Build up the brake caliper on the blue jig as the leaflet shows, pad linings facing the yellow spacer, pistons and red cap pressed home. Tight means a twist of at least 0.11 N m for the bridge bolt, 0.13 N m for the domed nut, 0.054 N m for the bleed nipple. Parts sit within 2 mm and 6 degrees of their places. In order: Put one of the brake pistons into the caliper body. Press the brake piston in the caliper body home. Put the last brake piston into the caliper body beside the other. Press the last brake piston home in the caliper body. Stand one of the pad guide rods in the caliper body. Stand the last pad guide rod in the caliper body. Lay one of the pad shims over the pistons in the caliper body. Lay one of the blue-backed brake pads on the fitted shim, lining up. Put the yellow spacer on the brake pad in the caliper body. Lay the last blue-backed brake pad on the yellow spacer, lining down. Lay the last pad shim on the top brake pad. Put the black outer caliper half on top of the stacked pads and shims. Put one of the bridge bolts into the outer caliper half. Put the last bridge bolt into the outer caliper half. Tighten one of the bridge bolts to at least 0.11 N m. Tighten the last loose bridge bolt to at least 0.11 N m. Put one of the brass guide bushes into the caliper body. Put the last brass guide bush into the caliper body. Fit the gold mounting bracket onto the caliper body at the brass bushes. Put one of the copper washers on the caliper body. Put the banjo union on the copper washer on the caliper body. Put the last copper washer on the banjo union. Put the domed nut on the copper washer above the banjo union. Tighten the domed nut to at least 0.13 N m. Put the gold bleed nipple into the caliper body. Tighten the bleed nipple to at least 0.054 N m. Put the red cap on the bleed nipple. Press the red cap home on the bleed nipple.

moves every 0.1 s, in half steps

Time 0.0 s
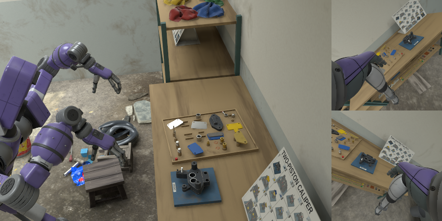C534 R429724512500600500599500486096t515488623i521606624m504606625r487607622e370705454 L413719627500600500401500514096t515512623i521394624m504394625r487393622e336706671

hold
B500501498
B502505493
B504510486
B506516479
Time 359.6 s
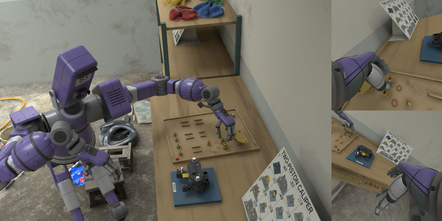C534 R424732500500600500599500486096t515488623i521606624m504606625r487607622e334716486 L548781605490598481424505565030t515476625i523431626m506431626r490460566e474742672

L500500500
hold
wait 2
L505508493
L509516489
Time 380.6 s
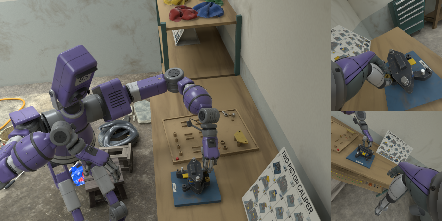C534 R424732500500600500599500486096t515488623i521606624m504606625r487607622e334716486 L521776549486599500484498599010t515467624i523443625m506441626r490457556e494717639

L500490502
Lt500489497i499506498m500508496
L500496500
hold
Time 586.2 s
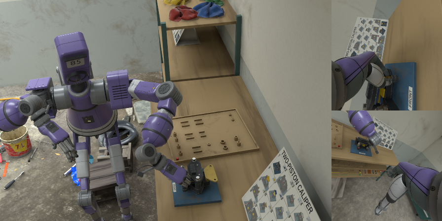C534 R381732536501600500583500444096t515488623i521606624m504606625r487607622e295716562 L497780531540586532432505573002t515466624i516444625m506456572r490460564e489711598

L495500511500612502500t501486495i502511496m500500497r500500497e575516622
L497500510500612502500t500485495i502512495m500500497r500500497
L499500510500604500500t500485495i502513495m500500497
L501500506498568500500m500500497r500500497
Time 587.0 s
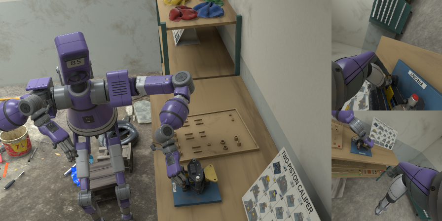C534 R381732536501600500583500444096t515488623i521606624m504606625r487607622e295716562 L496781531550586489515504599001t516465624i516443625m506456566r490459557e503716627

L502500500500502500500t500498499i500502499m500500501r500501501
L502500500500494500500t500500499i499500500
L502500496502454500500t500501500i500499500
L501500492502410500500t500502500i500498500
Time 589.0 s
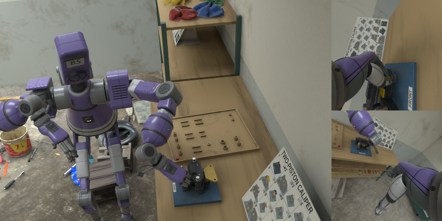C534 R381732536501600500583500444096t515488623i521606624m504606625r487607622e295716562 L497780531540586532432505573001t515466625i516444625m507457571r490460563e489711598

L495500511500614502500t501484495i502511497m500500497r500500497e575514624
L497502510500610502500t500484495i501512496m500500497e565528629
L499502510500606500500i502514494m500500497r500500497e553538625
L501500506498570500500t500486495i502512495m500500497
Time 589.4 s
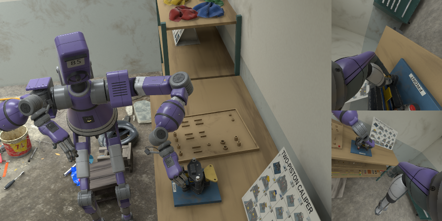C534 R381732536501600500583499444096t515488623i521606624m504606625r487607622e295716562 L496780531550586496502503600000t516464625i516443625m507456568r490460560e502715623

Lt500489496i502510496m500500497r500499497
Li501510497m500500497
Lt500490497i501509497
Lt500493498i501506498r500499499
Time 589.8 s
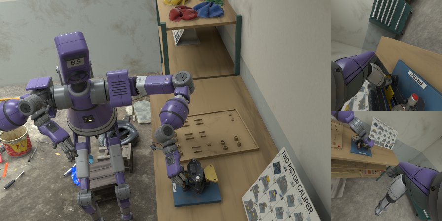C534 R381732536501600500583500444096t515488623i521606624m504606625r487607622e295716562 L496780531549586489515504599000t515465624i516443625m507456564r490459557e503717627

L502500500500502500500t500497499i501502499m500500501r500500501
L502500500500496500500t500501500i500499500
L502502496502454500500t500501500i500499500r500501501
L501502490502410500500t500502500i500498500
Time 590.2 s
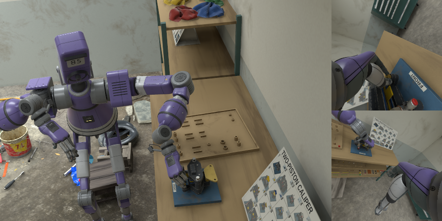C534 R382732536500600500583500444096t515488623i521606624m504606625r487607622e295716562 L497781531550587499495504600003t515466625i516441626m507456565r490459558e502715624

L501500488500386498500t500503500i500498500
L503500490500382498500t501503500i500497500
L503500492500386498500t501502500
L501500494500400498500t501502500
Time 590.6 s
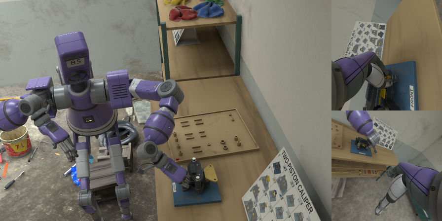C534 R381732536500600500583500444096t515488623i521606624m504606625r487607622e295716562 L497781531535587536424504565008t516470625i516438625m507456565r490459558e489711598

L500500496500436498500t500501500
Lt500500499
Li499500500m500500502r500500504
Lt499499500i499499500r500501505
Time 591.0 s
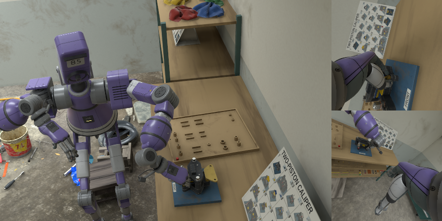C534 R381732536500600500583500444096t515488623i521606624m504606625r487607622e295716562 L497781531528586542413505550008t516470624i516438625m507456566r490460560e483712591

Lt499498500i499502500m499500509r500500508
L500500500500502500500t499496500i500505500
L500500500500504500500t500495500
L500500500500502500500
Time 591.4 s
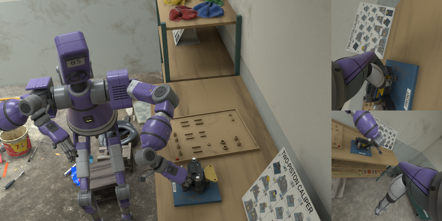C534 R381732536501600500583500444096t515488623i521606624m504606625r487607622e295716562 L497781531529586541414505551003t515467624i516441626m506456574r490460566e483712591

L500500500500506500500t500496500i500502500e509506509
L498500502500542500500t501497499i501505499
L497502506500584500500t501492497i502511496m500500497r500500497
L495500511500608500500t502485495i503515494
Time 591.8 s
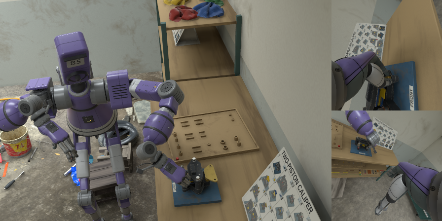C534 R381732536501600500583500444096t515488623i521606624m504606625r487607622e295716562 L497780531543586527440505580001t516466624i516444625m506456573r490459565e489711598

L495502513500614502500t501484494m500500497
L497502512500612502500i502514495m500500497r500500497
L497502510500604502500t500485495m500500497r500500497
L499500506500568500500m500500497
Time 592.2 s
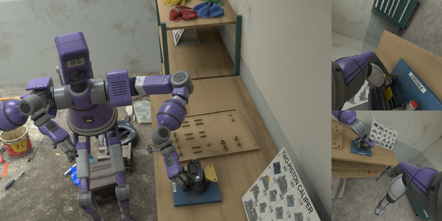C534 R381732536501600500583500444096t515488623i521606624m504606625r487607622e295716562 L497781531550586492509504599000t516465624i516443626m506456569r490459561e502714623

L500500502498528500500t500487496i503516494m500500497r500500497
hold
Lt499491497i502511496m500500497r500499497
Lt499495498i500506498
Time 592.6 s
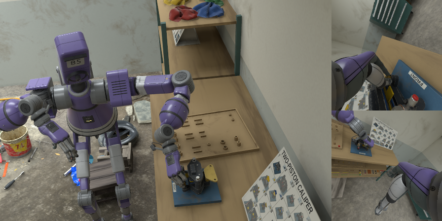C534 R381732536501600500583500444096t515488623i521606624m504606625r487607622e295716562 L496780531549586488515505599001t516466624i517444625m506456566r490459558e503716627

L500500502500502500500t500498499i500502499m500500501r500500501
L500502500502496500500t501500500i500499500
L502502496502456500500t500501500i500499500e484488449
L501502492502410500500t500502500i500499500
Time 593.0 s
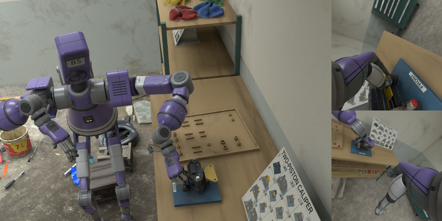C534 R382732536500600500583500444096t515488623i521606624m504606625r487607622e295716562 L497781531550587499495504600003t516467624i516441626m506456568r490459559e502714623

L501500490500386500500t500503500i500498500
L503500490500380498500t501503500i500498499
L505500491500384498500t501503500i500497499e423506378
L505500493500398498500t501501500i500498500
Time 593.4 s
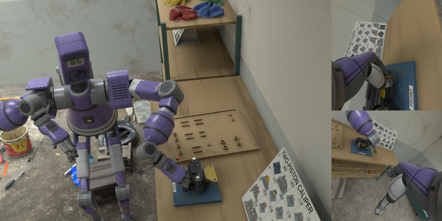C534 R381732536500600500583500444096t515488623i521606624m504606625r487607622e295716562 L497781531535587536423504564008t516470624i516439625m506456568r490459559e489711598

L502500496500436500500t499500500i499497500m500500502r500500502
Lt499499500r500501504
Li499499500m500500502r500501505
Lm500500502r500500504
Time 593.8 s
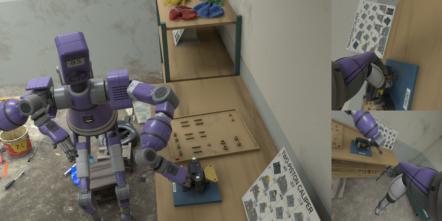C534 R381732536500600500583500444096t515488623i521606624m504606625r487607622e295716562 L497781531528587542413504549009t515470624i515437625m506456570r490460564e483713591

Lt500498500i500501500m500501505r500500503
L502500500500502498500t499496500i500504500
L502500500500504498500m500500503
Li500504500
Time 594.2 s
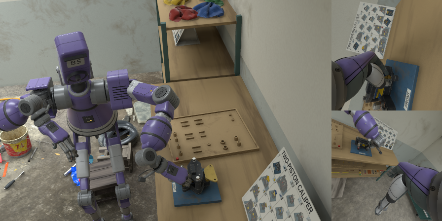C534 R381732536501600500583500444096t515488623i521606624m504606625r487607622e295716562 L497781531529586541414505551004t515467624i516440625m506457574r490460566e483713591

L500500500500500500500t500496500i500505500
Lt500501500
Li500505500
Lt501492498i501508497m500500499r500500499
L500500500500504500500t502482494i503516493m500500497r500500497
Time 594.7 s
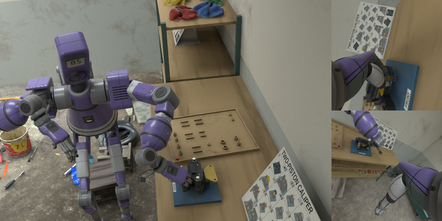C534 R381732536501600500583500444096t515488623i521606624m504606625r487607622e295716562 L497781531529586541414505550003t515467624i516443626m506456574r490460566e483713591

L498500502500526500500t503475491i504522489
L496500502500552500500t502480493i503519492m500500497r500500497
L495500505500564500500t502487496i502512496m500500497r500500497
L495500505500568500500t501490497i501509497m500500497r500500497
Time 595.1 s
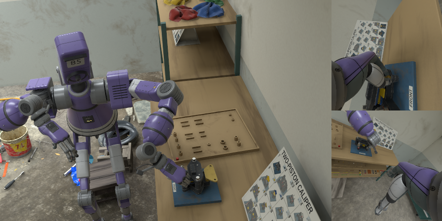C534 R381732536501600500583500444096t515488623i521606624m504606625r487607622e295716562 L497781531541586531433505574000t515465624i516444625m506456571r490460562e489711599

L496500504500566502500t501488496i502512495m500500497r500500497
L499500506502566502500t501489497i502511496m500500497r500500497
L499502506500564500500t501486496i502514495m500500497
L499502506500566500500t500490497i502510496m500500497r500499498
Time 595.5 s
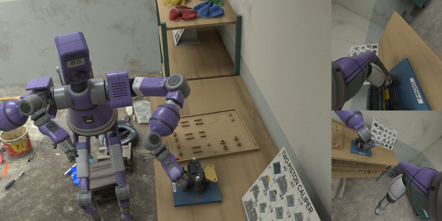C534 R381732536501600500583500444096t515488623i521606624m504606625r487607622e295716562 L497781531550586510473505596001t516465624i516443625m506456567r490460558e498712613

L499500506500568502500t500488496i502513495m500500497
L501500506500562502500t500486495i503516494m500500497r500499499
L500500502500540500500t499489496i502514495m500499498r500499499
Lt498491498i502512496m500499498
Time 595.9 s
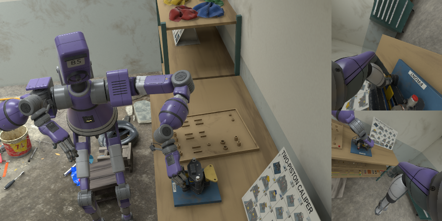C534 R382732536501600500583500444096t515488623i521606624m504606625r487607622e295716562 L497780532550586489514504599000t517464624i516442626m506456564r490459557e503715627

Lt497491497i502514495r499499499
Lt498488496i503516494r499499499
L502502500t498489496i502512495
L502502500500502500500t500496499i501504499r501500500
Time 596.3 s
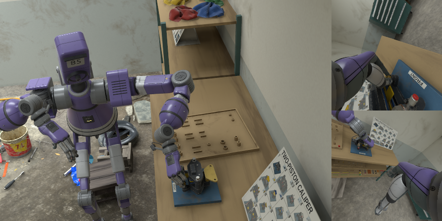C534 R381732536501600500583500444096t515488623i521606624m504606625r487607622e295716562 L496780531550586489515504599002t517465624i516443625m507455563r489457556e503715627

L502502500500494500500t500501500i500499500r501501501
L502502496500454500500i500498500e487490455
L501502492500410500500t500502500i500498500
L501502488500386500500t500503500i500498500
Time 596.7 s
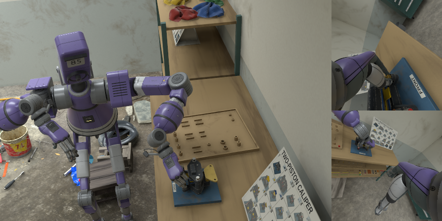C534 R382732536500600500583500444096t515488623i521606624m504606625r487607622e295716562 L497781531550586510474504597005t516467624i516440626m507455562r490458557e500713617

L503500488498382498500t501504500i499497500
L505500489498388498500t501503500
L503500494500400498500t501502500
L500500496500438500500t501501500
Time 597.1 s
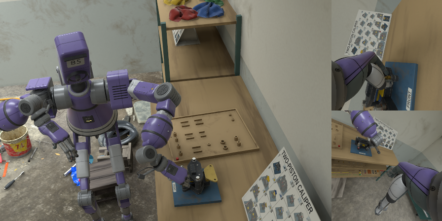C534 R381732536500600500583500444096t515488623i521606624m504606625r487607622e295716562 L497781531530586540416505554010t517471624i515437626m507455562r490458557e485711594

L498498498500474500500t501500500
Lt499499500i500499500m500501505r500501504
Lm500501504r500501505
Lt498498500i501504500m500501511r500501509
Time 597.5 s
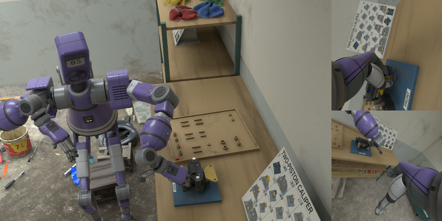C534 R381732536501600500583500444096t515488623i521606624m504606625r487607622e295716562 L497781531528586542413505549009t516470624i515436626m507456566r490460561e483712591

L502502500500504500500t499495500i501506500
Li501507500
Lt499496500i500507500
L500500500500500498500t500497499i500506498
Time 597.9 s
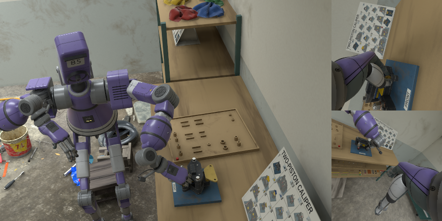C534 R381732536501600500583500444096t515488623i521606624m504606625r487607622e295716562 L497781531529587541414505551003t515467625i516442627m507456574r490460566e483712591

Lt500494498i501508497m500500498r500500498
L500502502502500500500t501490497i502510496m500500497r500500497e504508504
Lt501488497i502512496
L500500500500504500500t501488497i502513496m500500497r500500497
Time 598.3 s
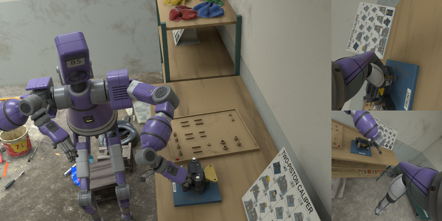C534 R381732536501600500583500444096t515488623i521606624m504606625r487607622e295716562 L497781531529586541414505551001t515466624i516443626m507456571r490460564e483713591

L498500502500526500500i502514496m500500497r500500497
L496500504500550500500m500500497
L496502504500566500500t501487496i503515495m500500497r500500497
L496502504500568500500t499487496m500500497r500500497
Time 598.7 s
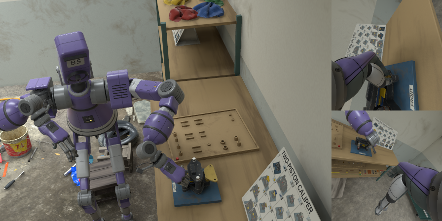C534 R381732536501600500583500444096t515488623i521606624m504606625r487607622e295716562 L497780531543586528438505578001t517466624i516443627m507456568r490460560e489711599

L496502504500566502500t498485495i503518493m500500497
L499502506500566502500t499483494i503520491m500500497r500499497
L503502508500568500500t499481493i503521491m500500497
L503502510500566500500t499480493m500499498
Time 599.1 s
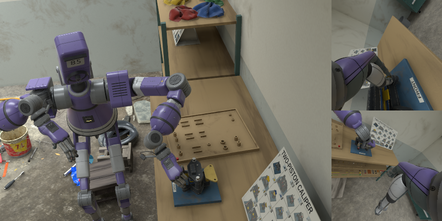C534 R381732536501600500583499444096t515488623i521606624m504606625r487607622e295716562 L496780531551586506480505598000t518465624i518444626m507456564r490459557e498712613

L503504508502564500500t498479492i502522490r499498499
L505504507502562500500t498479492i503524489
L509502505500540500500t498478491i504525488
Lt499478491
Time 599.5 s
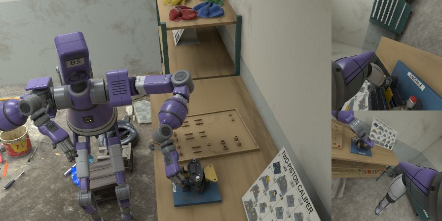C534 R381732536501600500583499444096t515488623i521606624m504606625r487607622e295716562 L495780531549586488516505599000t518463624i516447625m507455563r489457556e503715626

hold
hold
L512502501500500500500t499489496i502511495
L512502499500492500500t500501500i499500500
L512504497502452500500i500499500e484488449
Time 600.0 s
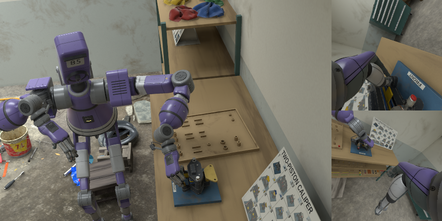C534 R381732536501600500583500444096t515488623i521606624m504606625r487607622e295716562 L495780532549586488515505599000t518464624i517446625m507455563r489457556e503715627

L513504490502408500500t500502500i500499500e462474398
L515504488500384498500t500502500i500499500e443476372
L517502492500378498500t500502500i499497500e428484369
L511502495500384498500t498504500i498493499m500502503r500502504e424500382
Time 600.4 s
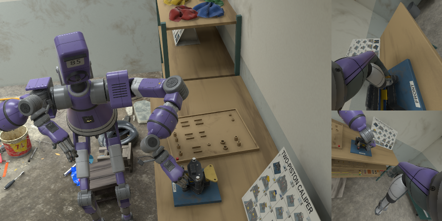C534 R381732536500600500583500444096t515488623i521606624m504606625r487607622e295716562 L497781531544587523446504584004t518468624i516442626m507455563r489457556e493711604

L505502495500398498500t498505500i499493499m500500504r500501505e428512402
L500502496500438498500t497504500m500501504r500501505
L498498496500474498500t498503500i500498501m500500507r500501505
L500498500t499499500r500501505
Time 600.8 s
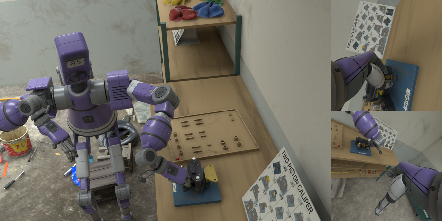C534 R381732536500600500583500444096t515488623i521606624m504606625r487607622e295716562 L497781531529586542413505550012t515473624i515436625m507456568r490459562e483713591

Lt500497500i500501500m499500505
Lt500496500i500503500m499500503
L500500498500502502500t500495500i500506500
L500500500500504502500t500495500i500505500m500500501
